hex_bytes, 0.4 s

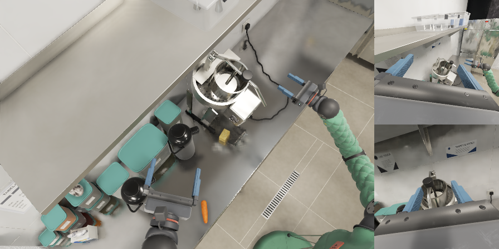R 338 1027 673, -75 -7 65, 65 -1 76, 70. L -100 679 192, 16 7 98, 95 27 -17, 110. Camera 1612, -9 90 42, 99 10 0

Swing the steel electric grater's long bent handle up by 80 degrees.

3936D67A67FD8928125D18028017FB800800800000
